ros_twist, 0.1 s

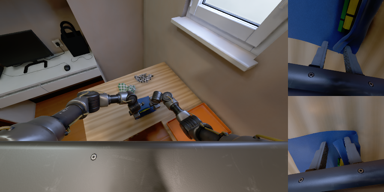R 510 -83 19, 12 6 -99, -88 -45 -14, 36. L 431 80 20, 12 6 -99, -88 -45 -14, 34. Base. Head 0 58. Camera 119 0 830, 53 0 -85, 0 -100 0

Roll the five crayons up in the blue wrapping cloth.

right_twist: {linear: {x: 0.039, y: 0.014, z: 0.001}, angular: {x: 0.00, y: 0.00, z: 0.00}}
right_gripper: {position: 0.036}
left_twist: {linear: {x: 0.040, y: 0.013, z: 0.001}, angular: {x: 0.00, y: 0.00, z: 0.00}}
left_gripper: {position: 0.034}
cmd_vel: {linear: {x: 0.000, y: 0.000}, angular: {z: 0.00}}
head: {pan: 0.00, tilt: 0.00}
